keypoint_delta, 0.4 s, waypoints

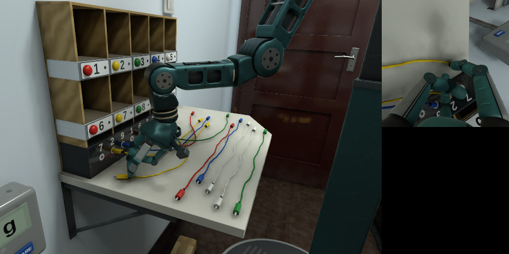R -126 334 569, -52 85 -12, -82 -53 -23, 30, tips 0 29 107, 18 10 151, -17 10 153. Base. Camera 353, 1 35 94, 100 -4 0

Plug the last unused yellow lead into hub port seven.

R500474492496500506488492516t500500499i500500501m499500500 B500500500
